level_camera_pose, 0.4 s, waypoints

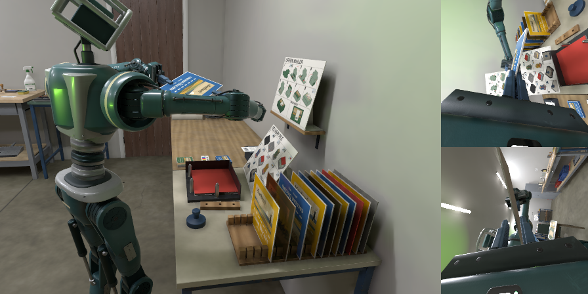R -20 205 1219, -90 -26 36, -14 94 33, 24. L -222 165 1261, 81 29 -51, -13 94 32, 2. Base. Camera 651, 1 34 94, 100 -4 0
R495551555410474536486594533024 L444541565581529449487594532002 B500500500

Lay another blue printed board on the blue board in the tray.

R514559539423485562487599508015 L457552560581544460465590527000
